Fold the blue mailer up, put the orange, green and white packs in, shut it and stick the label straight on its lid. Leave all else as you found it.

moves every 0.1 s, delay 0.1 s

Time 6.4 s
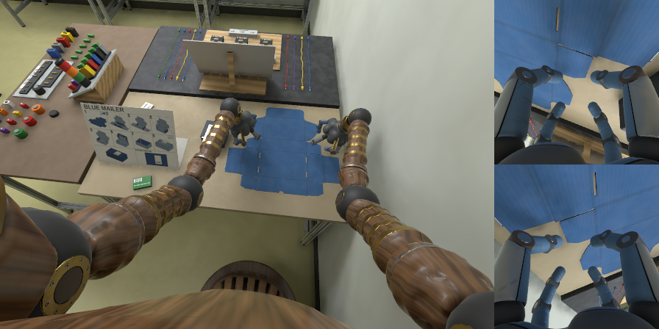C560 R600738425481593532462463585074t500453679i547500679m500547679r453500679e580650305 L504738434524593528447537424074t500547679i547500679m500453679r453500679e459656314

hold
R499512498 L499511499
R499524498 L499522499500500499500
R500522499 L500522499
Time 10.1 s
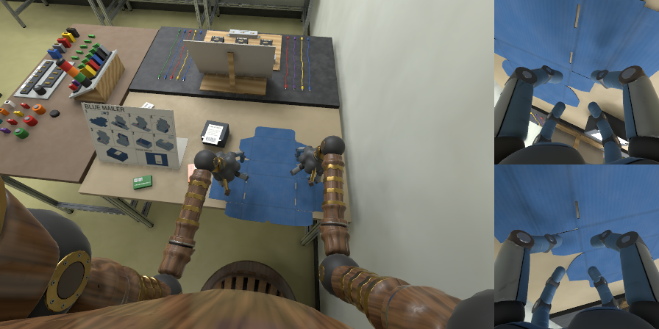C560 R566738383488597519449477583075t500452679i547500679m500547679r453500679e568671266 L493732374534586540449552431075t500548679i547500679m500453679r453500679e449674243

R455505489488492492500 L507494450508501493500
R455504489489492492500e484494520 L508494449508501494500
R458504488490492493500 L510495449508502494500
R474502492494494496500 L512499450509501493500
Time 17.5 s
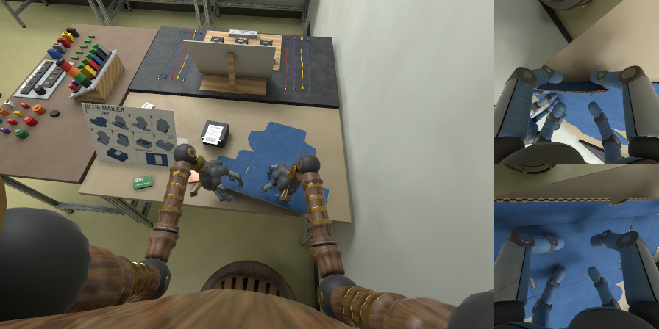C560 R536747364466593512461475589069t500457677i547500679m500546679r455503677e566674253 L487738358555583491416554492074t500547679i547500679m500453679r453500679e440674260

Rt500493503r497495502
Rt500492504
Rt500491505r495493503
Rt500490505
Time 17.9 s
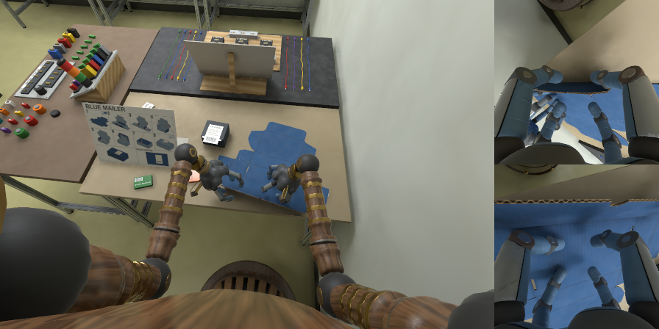C560 R536747365467594511461476589069t500457676i547500679m500546679r456503677e567674254 L487738359554584492416554492074t500547679i547500679m500453679r453500679e441674261

Rt500489505r494492503
Rt500489505r494492503 L501500500
Rt500489506r493492504
Rt500488506r492492504
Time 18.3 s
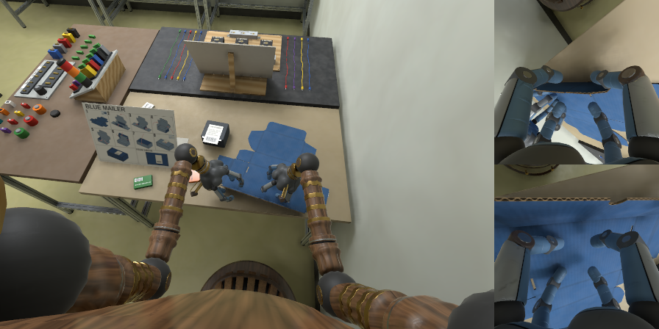C560 R536747365467594510461476589071t500456677i547500679m500546679r456502678e567674255 L487738359554584492416554492074t500547679i547500679m500453679r453500679e441674261

hold
Rt500487505r491492503
R499517497r490492503 L501499502
Rt500486504 L503497508499500500500
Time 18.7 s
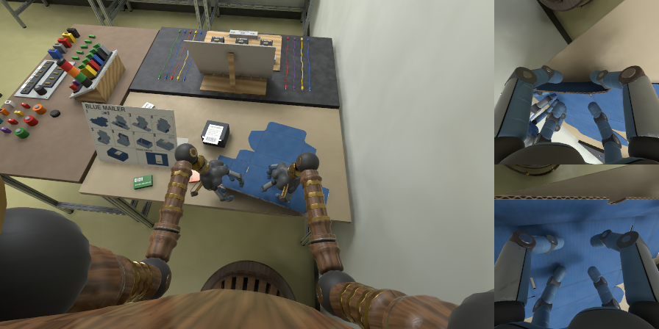C560 R536747365467594510460477589071t500455679i547500679m500546679r456501679e567673255 L487738359554584492416554492074t500547679i547500679m500453679r453500679e441674261

Rr489492503 L504495513
L506493515
Rt500486504r488492502 L506494516499501501500
Rr487492502 L507495516498501501500
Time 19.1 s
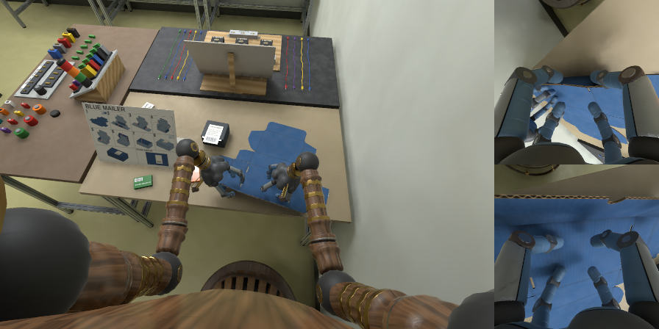C560 R536747365467594510460476589072t500454678i547500679m500546679r456500679e566673255 L488736364554583491416554492075t500547679i547500679m500453679r453500679e453674268

Rt500485504r487492502 L508497517498501501500
Rt500485505r487493503 L510498517498501502500
Rr487493503 L513498516497501502500
Rr486494503 L516498515497501502500t500499499
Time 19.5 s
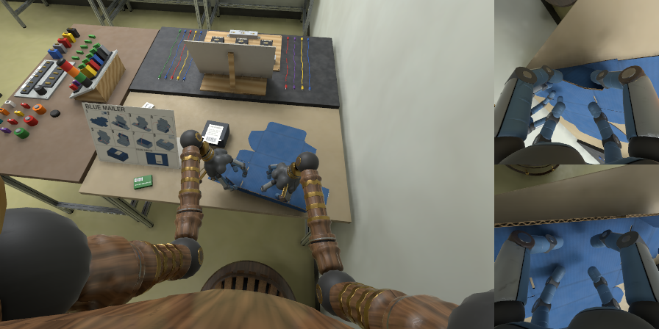C560 R536747365467594510460476589072t500454678i547500679m500546679r455499678e566673255 L492735371554583486416553491075t500548679i547501679m500453679r453500679e466671279

L519498515497501502500t500498499
Rt500486504r486495504 L523498511i497496500e520492515
Rr486496504 L525498506500500501500t500497499i492496499
L527498501t500497499i490496498m500504499r505500499
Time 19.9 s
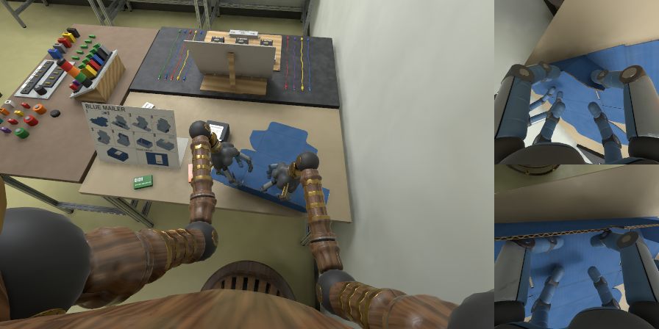C560 R536747366467594510459477588073t500454679i547500679m500546679r454497678e566673255 L500733376552583481415551490075t500548679i558504681m500453679r453500679e474667286

Rr486497504 L526498498t500494499i484496496m500508498r509500498
Rr486498504 L523498492t500495499i491499497
Rr485498504 L520497487t500501501i500500501m500497501r496500501
L517498484t500503501i503500501
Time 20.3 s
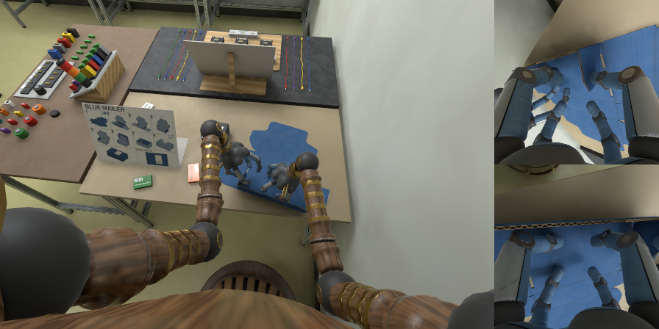C560 R536747365467594511460476589072t500455678i547500679m500546679r454499678e566674254 L510732373551584482414550490065t500544678i544500677m500459677r460500678e474669282

L513500481t500504501
L511502480i501500500r497500500
Rr484498504 L509503480
L506504480
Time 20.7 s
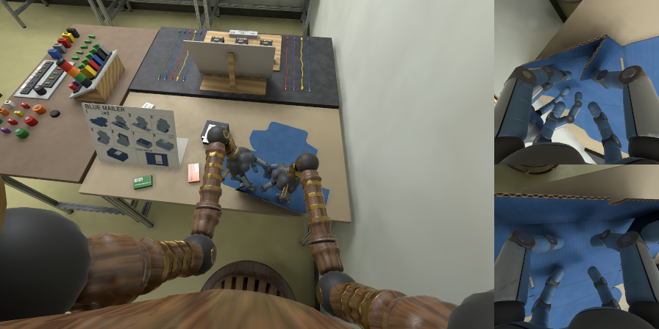C560 R536747365467594511460476589072t500455678i547500679m500546679r454499678e566674254 L515733366551584482414550490075t500548679i547500679m500454679r453500679e468672274

Rr484498504 L504505481
Rt500486504r483499505 L502503489t500499500
hold
L501500500
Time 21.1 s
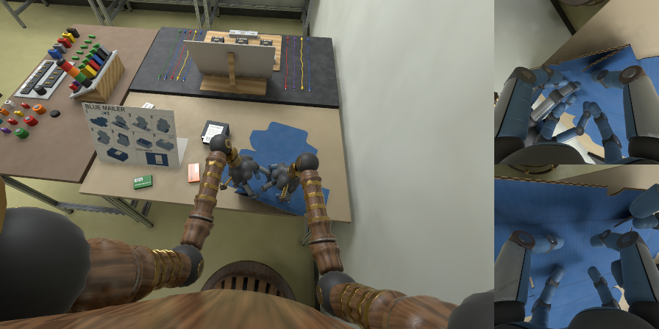C560 R536747366467594511460476589072t500455678i547500679m500546679r454499678e566674254 L516734360551584483414551490075t500548679i547500679m500454679r453500679e462673270

hold
Rr482499505
Rt500485503
L500501499
Rr481500505
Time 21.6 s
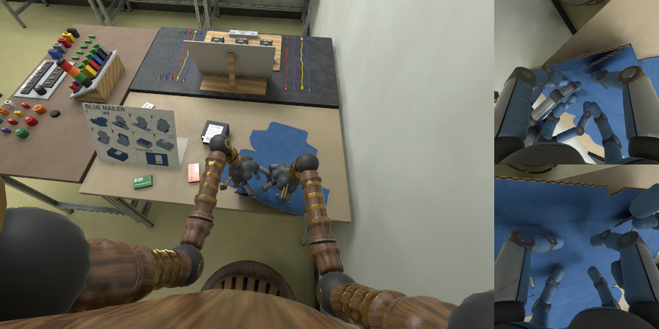C560 R536747366467594512461475589072t500454678i547500679m500546679r454499678e566674254 L516734360552584482415551490074t500547679i547500679m500454679r453500679e462673270

Rt500486504 Lt500500499
hold
Rr480501505
hold
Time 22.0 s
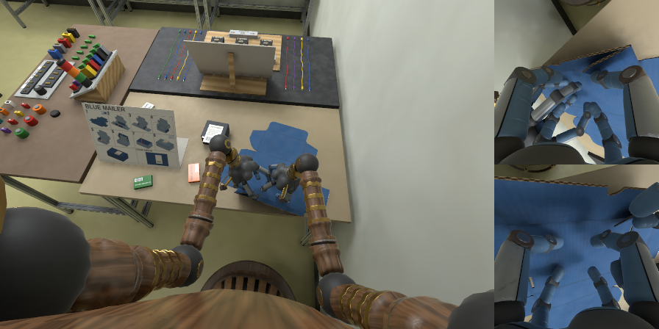C560 R536747365468594512461475589072t500454677i547500679m500546679r454499678e566674254 L516734360552584482415551490074t500547678i547500679m500454679r453500679e462673270

L500497504
Rr479502505 L499491512500501500500t500500501e522496510
Rt500486505 L499486517
L498483517499501501500
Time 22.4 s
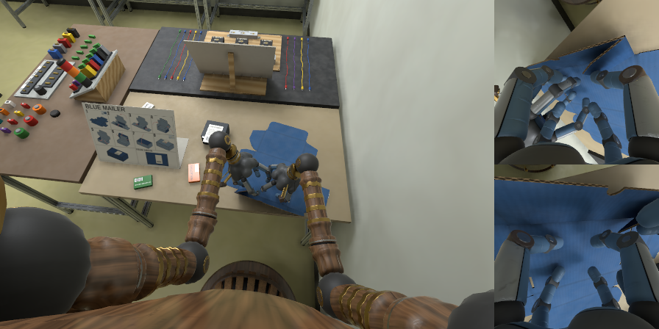C560 R536747365468594512461475589072t500455677i547500679m500546679r454499678e567674254 L516731364552583482415551491074t500547679i547500679m500454679r453500679e469671274

L494479516500501501500
Rr478502505 L492475514
Rt500485505 L486478518501496502500
L479486524503491503500
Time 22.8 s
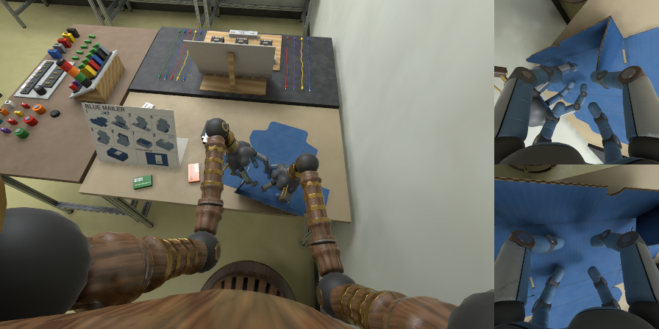C560 R536747365468594512461475589071t500455678i547500679m500546679r454500678e566674254 L512721371551584483414550490074t500547679i547500679m500454679r453500679e475669280

Rr477502505 L473494529505487504500
L471499530505484505500e500499503
R499510497t500484504 L473504533505483506500e503498504
R499499497 L477508537505483506500e506497508
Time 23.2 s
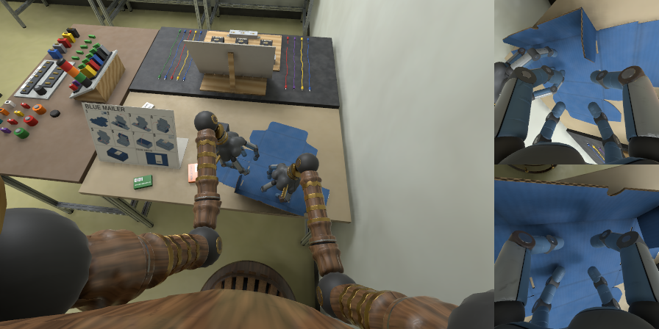C560 R536746365467594512460475588074t500452679i547500679m500546679r451501680e567674253 L498721387546589502415544471074t500547679i547500679m500454679r453500679e475668282

R503495503500500500500t500484504r477502505 L485514540504483505500e511493515
R509497514498501494500t500491502r484500503 L495520543503483505500e517488522
R510503517498501493500t500501500r491499501 L501524545502484505500e519484528
R507510511498501495500t500511497r499499499 L504525545502485504500e517482532
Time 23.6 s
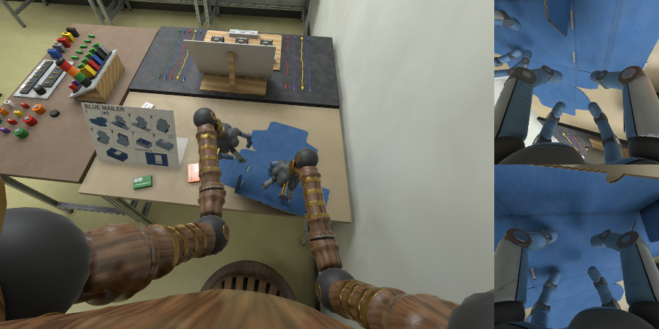C560 R539745369474596510460480589086t500440682i547500679m500546679r438501683e565673258 L495729404540591512421541455074t500547679i547500679m500454679r453500679e482663292

R504516504t500512497r501499499 L504525545502486504500e514480534
R501520500t500510497r500499500 L504526545502486505500e511478536
R499520498t500506498r499500501 L504519533502489504500e507484527
R498519498r499499502 L503508515
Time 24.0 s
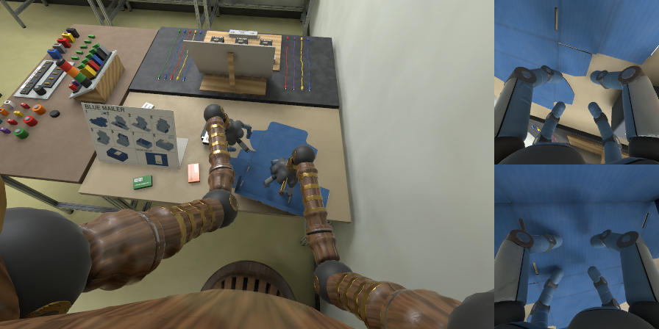C560 R541748372479597510461482590072t500454677i547500679m500546679r448502678e564672261 L496739423532593520429537441074t500547679i547500679m500453679r453500679e486654308

Rt500502501r499498503
Rr499498504
Rt500500502r500497504
Rt500499502 L500501500
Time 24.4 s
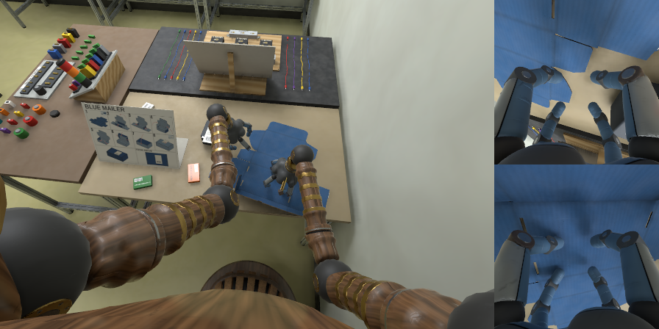C560 R541748372480597510461483590071t500456677i547500679m500546679r449502678e564672262 L496739424531593521429537441074t500547679i547500679m500453679r453500679e486654308

Rt500498502r501497503 L500501500500499500500
Rr501497503 L499502501
Rt500497502r502496503
Rr503496503
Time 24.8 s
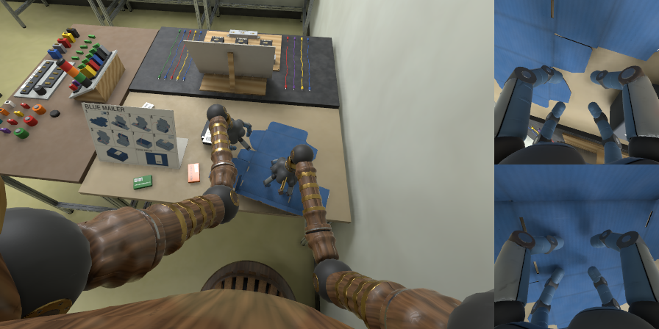C560 R541747372480598510461483590072t500455678i547500679m500546679r449500679e564672262 L496740424531593521429537440074t500547679i547500679m500453679r453500679e486654308

Rt500497502
Rt500497502r504497502
Rt500497502r505497502 L501502499
Rt500496502 L503512498
Rr506497502 L505520497
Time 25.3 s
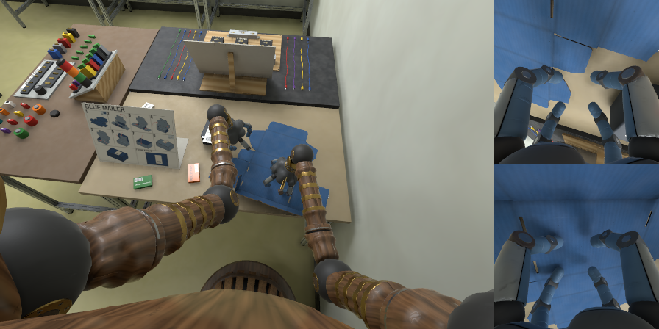C560 R541747372480598510461483590072t500454679i547500679m500546679r450500680e564672262 L496742424531593521429537440074t500547679i547500679m500453679r453500679e486655308

L505518497
Rt500496502r507497501 L505510498
Rr508498501 L505505498
Rt500496502 L506504497t500503501
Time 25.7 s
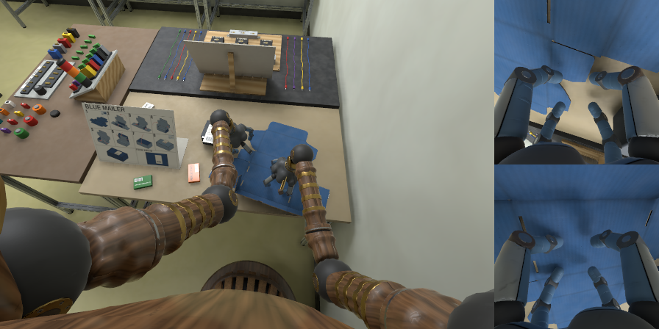C560 R541747372480598510461483590072t500454679i547500679m500546679r451500680e564672262 L499747423530593521429537440071t500543678i547500679m500453679r453500679e486655308

L507503497t500505501
Rt500494502r504497500 L506502497t500506502
Rt500494503 L505498497t500506502
Rr501497500 L505493497t500506502
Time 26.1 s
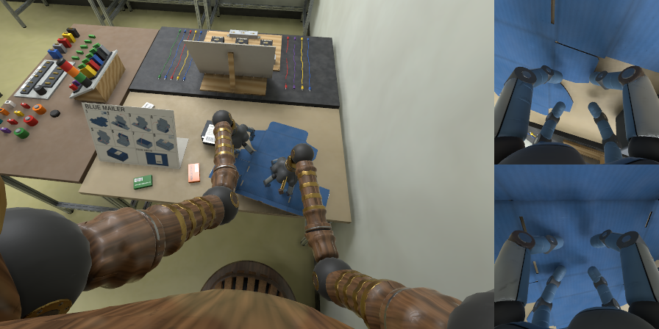C560 R541748372480598508460484590072t500455678i547500679m500546679r457500679e564672262 L500746422530593522429537440075t500548679i547500679m500453679r453500679e486655306

Rt500493503r500497501 L506487496
Rt500493504r498497501 L507482496
Rt500492504r497497501 L511479495t500498500e509499495
Rr496497501 L516480493t500496500e511498494
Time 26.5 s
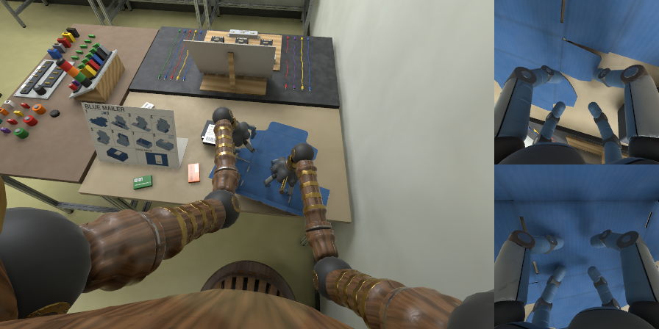C560 R541748372479598507459485590071t500455678i547500679m500546679r457500678e564672263 L502737421530593522428537441080t500553680i547500679m500453679r453500679e488656303

Rt500491504 L521483491t500495499
Rt500490504r495497501 L525489489499499497500t500494499
Rr494496502 L529497488499499495500t500493499
Rt500490504r494498502 L531505487499499494500
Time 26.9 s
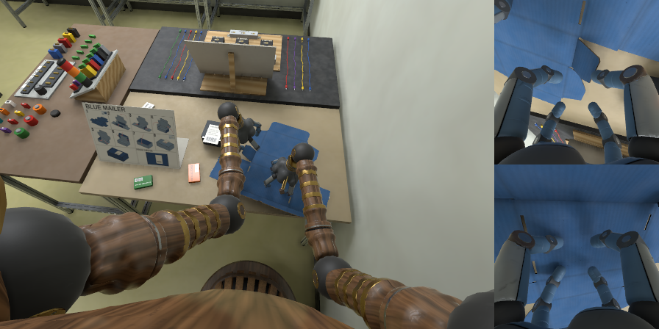C560 R541748372479598507459485590072t500454678i547500679m500546679r456499678e564672264 L509731419530593522428537441072t500545677i547500679m500454679r453500679e492656300

Rr494498502 L534510488499500492500
Rt500490504r494500502 L532513489500500491500t500507504
L529516491500499491500t500514507
Rr493500502 L524519493501500491500t500520509e502503492
